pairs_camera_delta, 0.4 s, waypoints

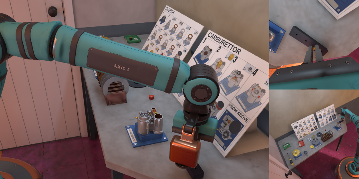R 162 182 752, 0 87 50, 91 20 -35, 10. Camera 581, 0 -87 -50

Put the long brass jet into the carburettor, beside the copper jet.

position x=-26 y=-68 z=+8 rotation rx=+0.0 ry=-9.3 rz=-5.6 grip=-10
